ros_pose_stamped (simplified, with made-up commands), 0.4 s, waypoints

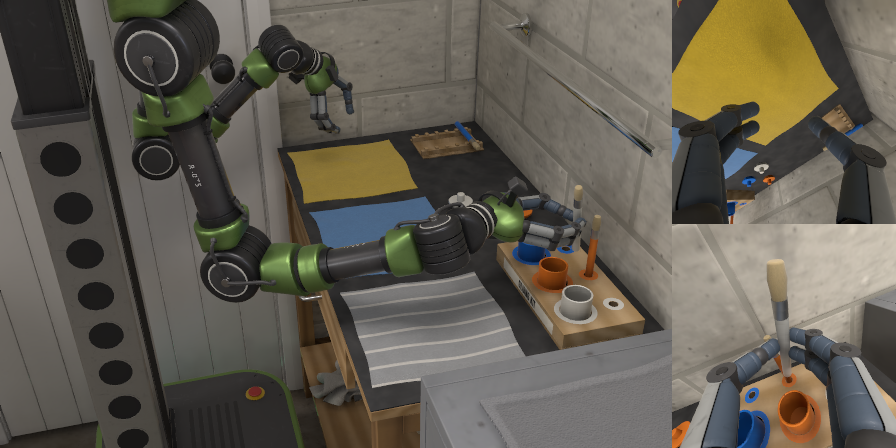R 669 -367 967, 97 -17 -16, -20 -95 -23, 7, tips 0 -12 145, 12 12 147, -12 12 146. L 428 252 919, 34 0 -94, 72 64 26, 54, tips 0 36 146, 12 -35 146, -12 -35 146. Base. Camera 90 -1339 1649, 17 83 -53, 97 -22 -5
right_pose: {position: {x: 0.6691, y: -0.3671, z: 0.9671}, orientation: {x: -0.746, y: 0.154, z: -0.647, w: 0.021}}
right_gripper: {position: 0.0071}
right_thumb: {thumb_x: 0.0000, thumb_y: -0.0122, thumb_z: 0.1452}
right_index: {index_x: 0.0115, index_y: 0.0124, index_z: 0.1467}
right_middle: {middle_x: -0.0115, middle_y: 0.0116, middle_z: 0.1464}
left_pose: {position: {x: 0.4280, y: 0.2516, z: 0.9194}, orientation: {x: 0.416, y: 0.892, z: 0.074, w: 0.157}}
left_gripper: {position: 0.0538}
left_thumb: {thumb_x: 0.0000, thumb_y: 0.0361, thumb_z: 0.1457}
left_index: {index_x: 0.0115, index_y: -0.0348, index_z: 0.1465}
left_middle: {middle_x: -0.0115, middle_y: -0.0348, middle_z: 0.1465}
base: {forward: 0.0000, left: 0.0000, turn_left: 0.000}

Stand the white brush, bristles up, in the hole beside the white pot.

right_pose: {position: {x: 0.7072, y: -0.4257, z: 0.9406}, orientation: {x: -0.795, y: 0.069, z: -0.602, w: -0.042}}
right_gripper: {position: 0.0000}
right_thumb: {thumb_x: 0.0000, thumb_y: -0.0021, thumb_z: 0.1404}
right_index: {index_x: 0.0115, index_y: 0.0025, index_z: 0.1428}
right_middle: {middle_x: -0.0115, middle_y: 0.0028, middle_z: 0.1426}
left_pose: {position: {x: 0.4281, y: 0.2520, z: 0.9192}, orientation: {x: 0.412, y: 0.895, z: 0.070, w: 0.157}}
left_thumb: {thumb_x: 0.0000, thumb_y: 0.0365, thumb_z: 0.1449}
left_index: {index_x: 0.0115, index_y: -0.0352, index_z: 0.1463}
left_middle: {middle_x: -0.0115, middle_y: -0.0352, middle_z: 0.1463}
base: {forward: -0.0001, left: -0.0001, turn_left: 0.000}
